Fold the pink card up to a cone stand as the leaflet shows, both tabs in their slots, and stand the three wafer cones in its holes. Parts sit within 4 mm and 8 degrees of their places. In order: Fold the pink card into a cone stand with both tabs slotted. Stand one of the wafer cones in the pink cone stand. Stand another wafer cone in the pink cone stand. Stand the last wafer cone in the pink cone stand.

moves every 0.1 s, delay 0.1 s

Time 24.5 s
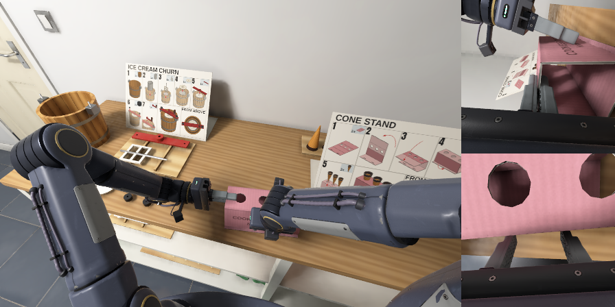C545 R527650319503597525599500485060e560535265 L504635337599500485500600500003e417567318 E509545

R500498500 L501501498493501501500
R501499501 L501502498493501501500
R501500503 L500501498495501501500
R501501504
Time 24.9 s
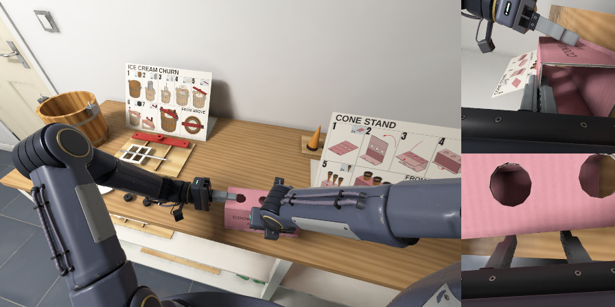C545 R527650320503597525599500485060e560535265 L504635337599500485499600493003e418567318 E509545

R501500505 L500501498498501500500
hold
hold
hold
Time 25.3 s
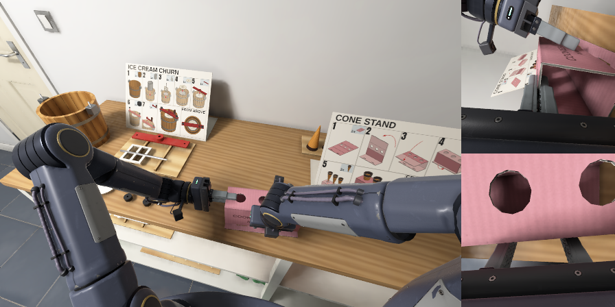C545 R527650321503597525599500485060e559535266 L504635337599500485499600492003e418567318 E509545

R501500501
R501501501 L501502498500501500500
L501502498501501500500
R500502500 L501503498502501500500
R500502500 L501503498503501500500
R500502500 L500503498504501499500
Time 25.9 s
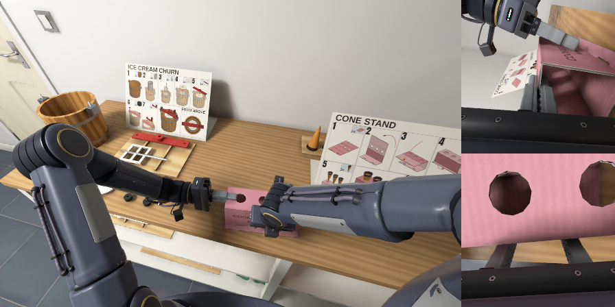C545 R527651321503597525599500485060e559535267 L504635337599500485499600494003e418567318 E509545

L500503498504501499500
R501500500 L501503498503501500500
L501503499502501500500
hold
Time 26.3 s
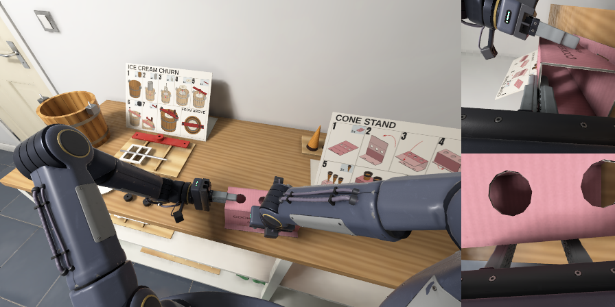C545 R527651321503597525599500485060e559535267 L504636337599500485500600499003e417568318 E509545

R500499498 L500501499
R500497496 L500500499
R500496494 L500498499
R499496494 L501496499
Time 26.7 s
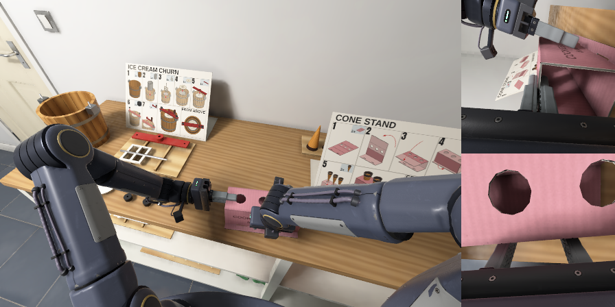C545 R527651321503597525599500485060e559535267 L504635336599500484500600500003e417568318 E509545

hold
R500499498
hold
hold
R500483497500500500478 L500501499
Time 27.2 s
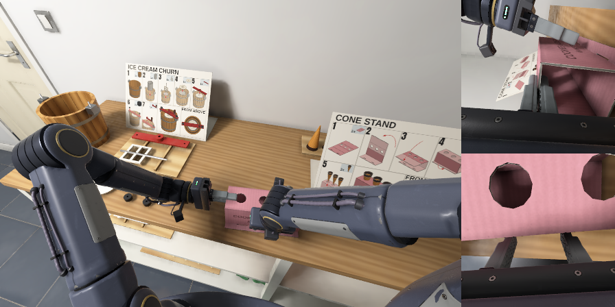C545 R527650320503597525599500485060e559535265 L504635336599500484500600500003e417567318 E509545

R500466495 L500503499500500500524
R500451493
R500448493
R499457494
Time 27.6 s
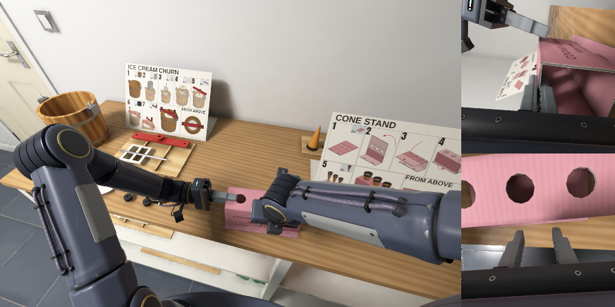C545 R527636318503597526599501485038e566534257 L504635336599500484500600500003e417568318 E509545

R499470495
R500485497
L498499500500500501500
L489500501501500506500
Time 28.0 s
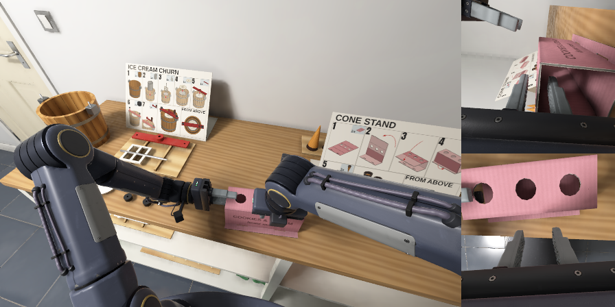C545 R526625317503597526599500485038e572534249 L504636337599500484500600500027e417568319 E509545

L478499502502500512533
L471491503502500515500
L470480503502500515500
L480469502502500510500
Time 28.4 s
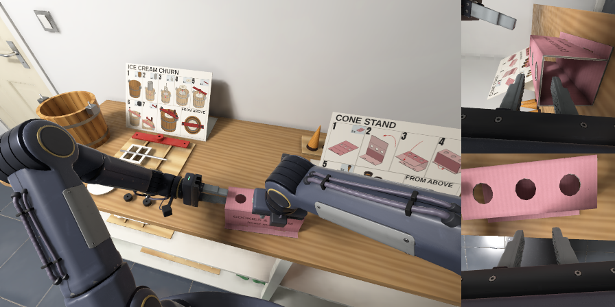C545 R526625317504597525599500485038e572534249 L495633338598516485484599502044e417560311 E509545

L492463500
L500469499500500501500
L501478499
L501489499
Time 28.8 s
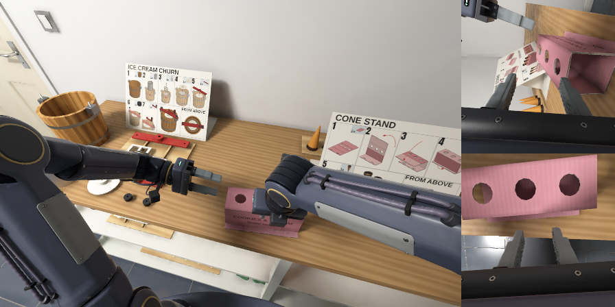C545 R526625317504597525599500485038e571534249 L491621339596523485477597503060e419549298 E509545

L501495499
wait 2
R500499499
R500496499 L500496499
R500491499e499491499 L500491499e502491501
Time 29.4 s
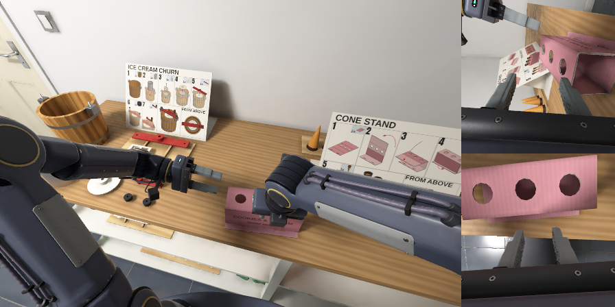C545 R526625317504597525599500485038e571534249 L491619339596523485478597503060e419548296 E509545

R500484499e498483500 L500484499e502484502
R500478499e499478500 L501478499e501478502
R501474499e501479499 L500475499e500477498
R501473499e502479498 L500472499e501476497
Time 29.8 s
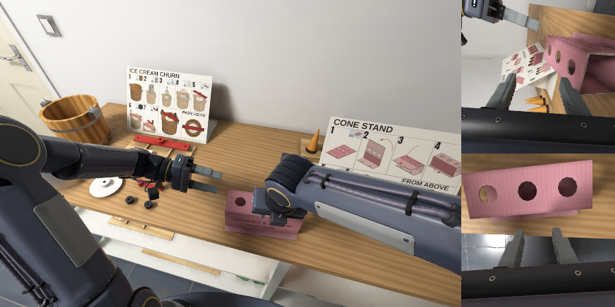C545 R526625317504597525599500485038e571534249 L491618339596522485478597503060e420548296 E509545

R500475499e500478499 L500474499e500477498
R500477499e499478500 L500477499e500478500
R500478499e500478501 L500479499e500479501
R500477499e500478500 L501477499e500478501
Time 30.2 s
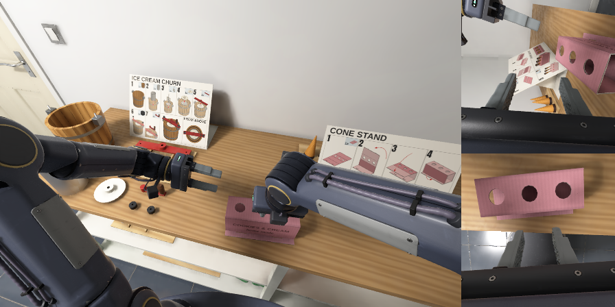C545 R526623317504597525599500485038e572534248 L491617339596523485478597503060e420547295 E509545

R501479499e499478501 L501478499e500479501
R500479499e499478501 L500478499e500479501
R501479499e500478501 L500479499e500479501
R500478499e500478501 L500478499e500478501
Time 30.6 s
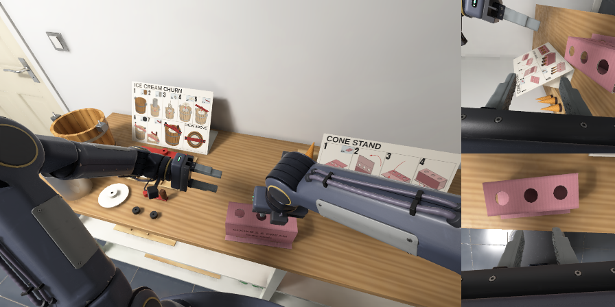C545 R526623317504597525599500485038e572534248 L491617339596522485478597503060e420547295 E509545

R501477499e500478500 L501478499e500478501
R500478499e499478500 L501478499e500479501
R500478499e500478500 L500478499e500479501
R500478499e500478501 L500477499e500478500
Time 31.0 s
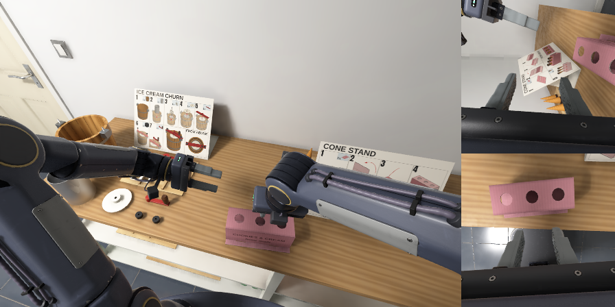C545 R526623317504597525599500485038e572534248 L491617339596523485478597503060e420547295 E509545

R501480499e499478501 L500480498e500479502
R501485498e498479502 L501485498e499482505
R500492498e498487502 L500492499e499490504
R500497499
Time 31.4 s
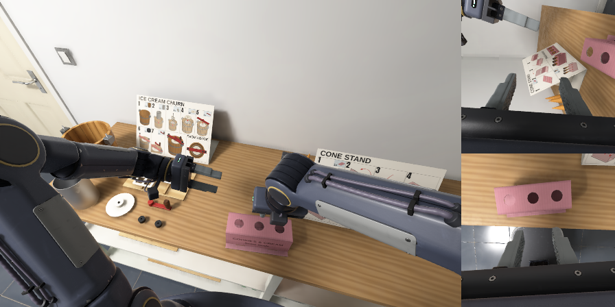C545 R526624317503597525599500485038e571534249 L491618339596523485478597503060e420548296 E509545

hold
hold
hold
hold
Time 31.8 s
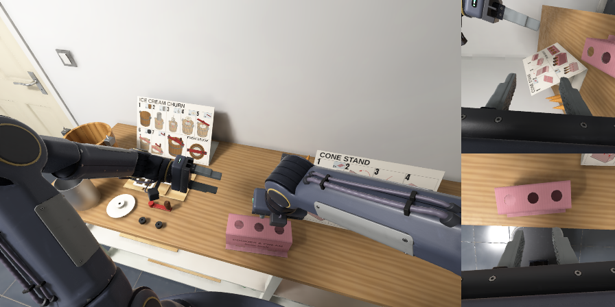C545 R526625317504597525599500485038e571534249 L491619339596523485478597503060e420548296 E509545

B500499503
B498496511
B497493522
B495489533
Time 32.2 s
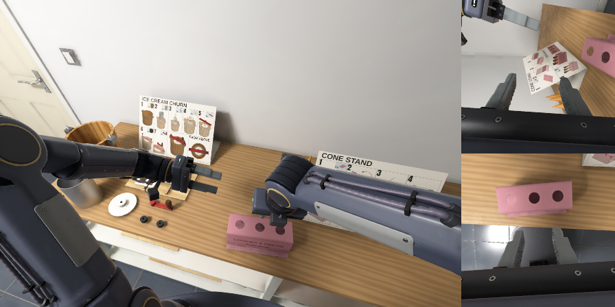C545 R526625316504597525599500485038e571534248 L491619338596522485478597503060e420548297 E509545

B494485544
B493481554
L502499498 B492478562
B491475570
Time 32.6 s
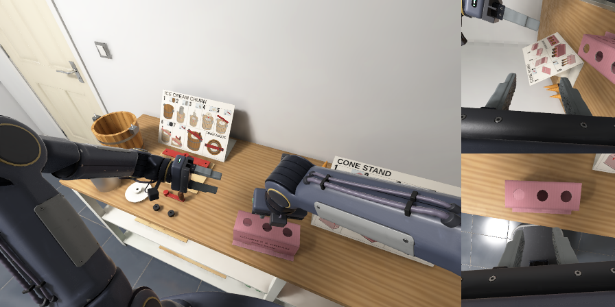C545 R526625317504597525599500485038e571534248 L491619339596522485478597503060e420548299 E509545

B490473576
B490472581
B490472582
B490470585
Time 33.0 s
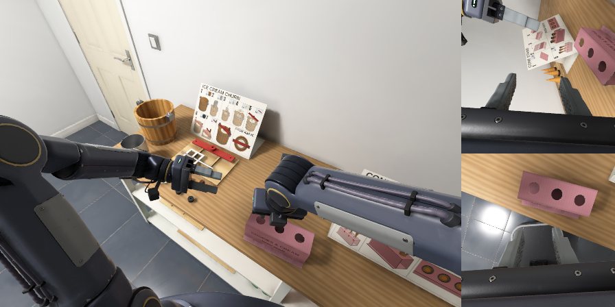C545 R526625317504597525599500485038e570534248 L491619339596522485478597503060e421548300 E509545

B490471582
B490471583
B490474575
B491475571
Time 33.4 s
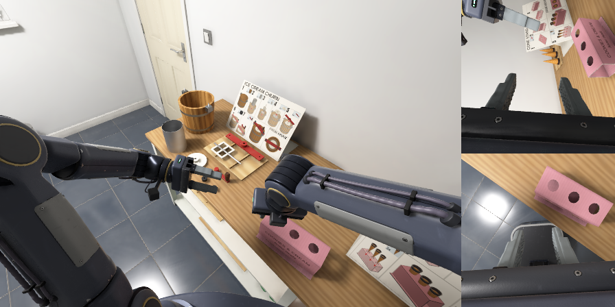C545 R526625317504597525599500485038e570534248 L491619339596523485478597503060e420548300 E509545

B492478565
B493481555
B494484545
B495487536
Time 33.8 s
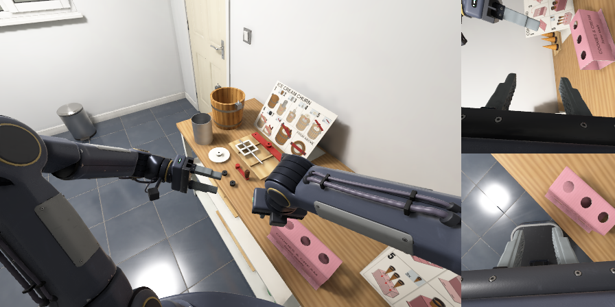C545 R526625317504597525599500485038e570534248 L491619339596522485478597503060e420548298 E509545

B496492525
B498496513
hold
hold
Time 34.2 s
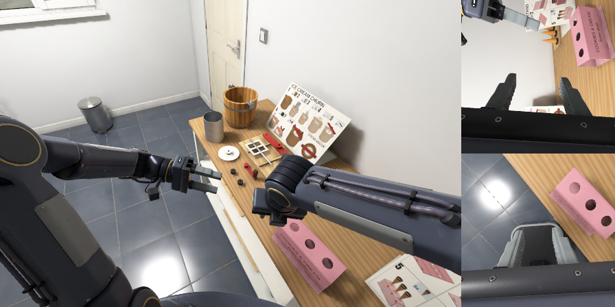C545 R526625317504597525599500485038e571534249 L491619339596523485478597503060e420548297 E509545

hold
hold
hold
E491501
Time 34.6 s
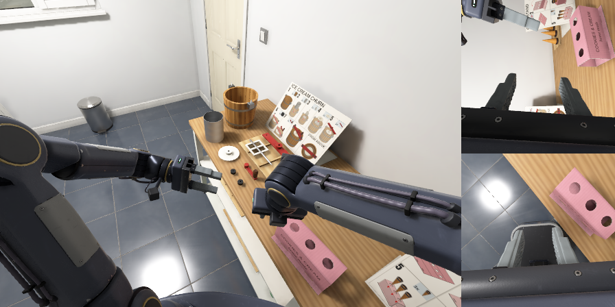C545 R526625317504597525599500485038e571534249 L491619338596522485478597503060e420548296 E509545

E469505
E437510
E402516
E373520
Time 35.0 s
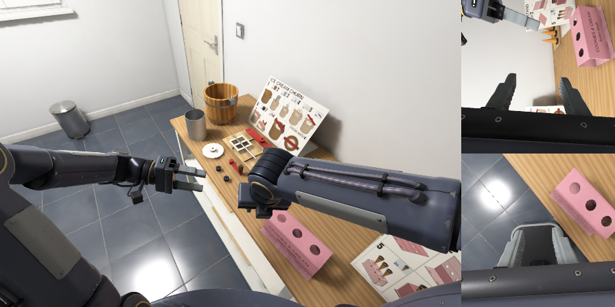C546 R513624320500597526600500499038e567533259 L476618337597522499478597500060e411547285 E500546

E355523
E350524
E359522
E381519
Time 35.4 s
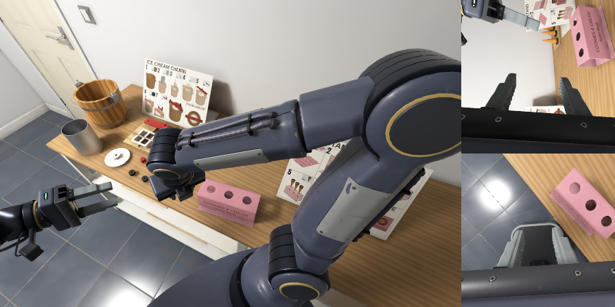C551 R460623314486597521584500555038e539531294 L420616307582522553481597488060e395545228 E467551

E413514
E449508
hold
hold
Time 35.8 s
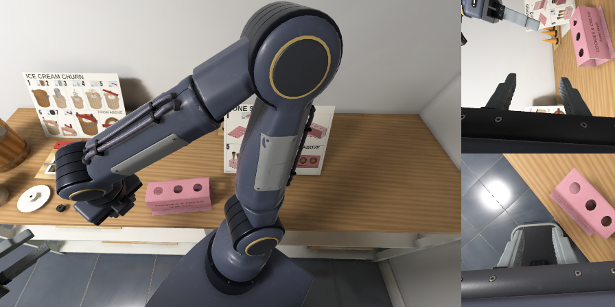C555 R433621296479597515559500581038e514530305 L397615275557522579487597482060e402544192 E446555

hold
hold
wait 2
R506503516500508500500
R512508533501516500500
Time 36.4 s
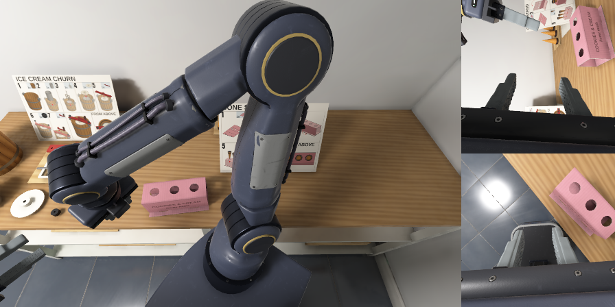C555 R432621295479597514557500582038e512530305 L397615273556522580487597481060e403544191 E445555

R518512549502524500500
R522514558502529500500 L502500502499500499500
R524515563502532499500 L506500510496501496500
R524515563502533499500 L511500520492502492500
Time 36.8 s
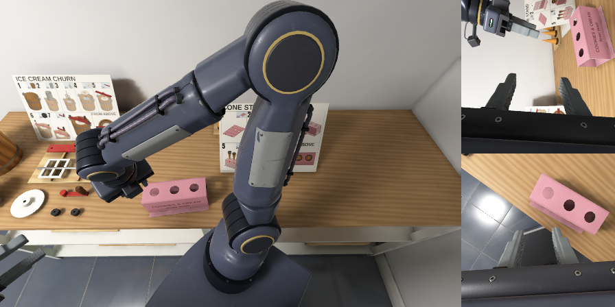C555 R438626313485596522580499561038e515531307 L397615274556523580488597481060e403544191 E445555

R524515564503533499500 L517500532488503487500
R524515564503533499500 L520500540485503484500
R525515564503533499500 L523500545483504482500
R524515563503532500500 L523500545482504482500
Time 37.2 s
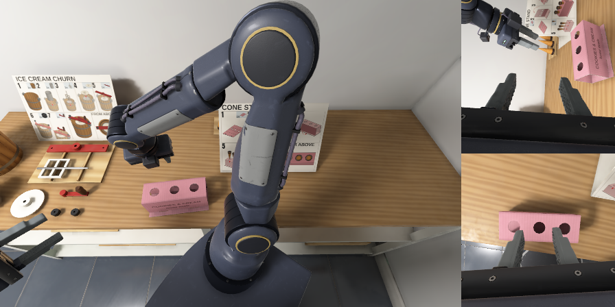C555 R448632339498596528598496519038e512531309 L402616285563525574503594466060e399546198 E445555

R524515563503532500500 L523500545482504481500
R524515562503532499500 L523500544483503481500
R524515562503533499500 L523500544483503481500
R524515562503533499500 L524499544482504481500
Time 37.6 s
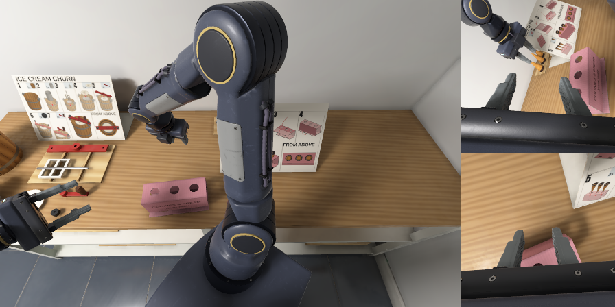C555 R457639364512595529596496473038e501533313 L412616304574524563523579443060e395551213 E445555

R524515562503533500500 L523498545482504481500
R523514561503532500500 L522499545482503482500
R523514560503532500500 L523499545482503481500
R523514559503531500500 L522498544483503481500
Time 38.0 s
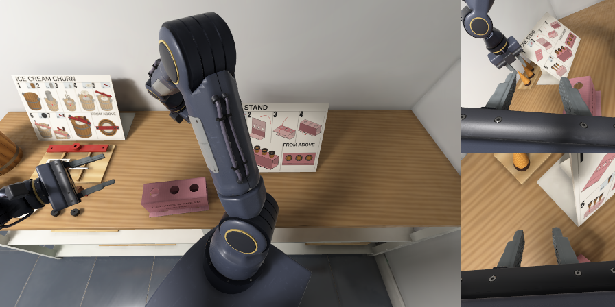C555 R467645389526594523573496432038e486542324 L421616322583519553537553424060e393559231 E445555

R523515560503532499500 L522498544483504481500
R522516557502531499500 L520498543483504482500
R521518552502529500500 L519498538485503484500
R520520545502525500500 L516498532487502486500
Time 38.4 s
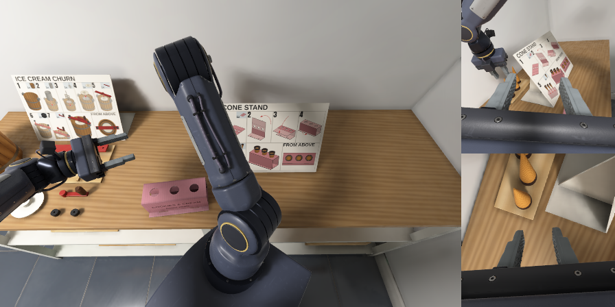C555 R477652413535593511536498407038e477559341 L430616341589508545542521412060e395571249 E445555

R516519529502515500500 L511498522491501490500
R511517514502507500500 L507498514494501493500
R505509503 L504498505497500496500
R501502499501501500500
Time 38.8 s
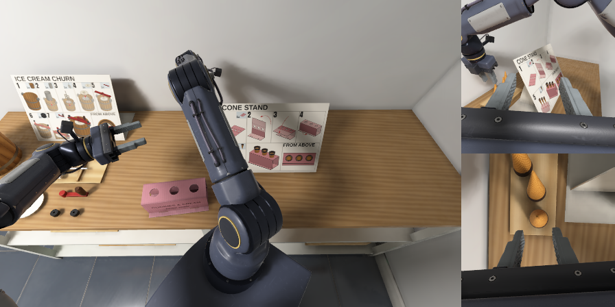C555 R484661427537593504512499401038e477576353 L435615351591501541541502409060e398579258 E445555

L500499499
hold
R501499499
hold
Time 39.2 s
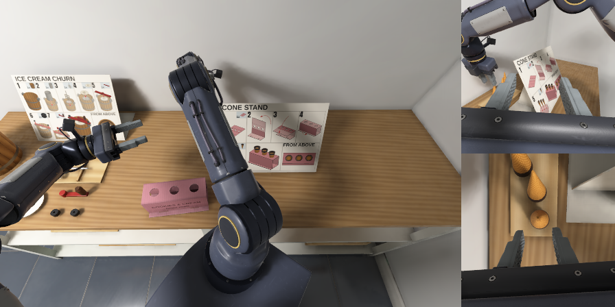C555 R484661427538593504511500401038e477577353 L435615352591500542542500409060e398580259 E445555

hold
R500498498 L500499497
R499498498 L499499497
hold
hold
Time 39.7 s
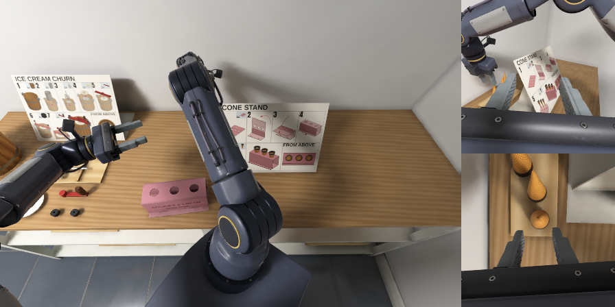C555 R484661427538593504511500401038e477577353 L435615352591500542542500409060e398580259 E445555

hold
R504508499500506500500
R507519499500512500500
R512530500500514500500
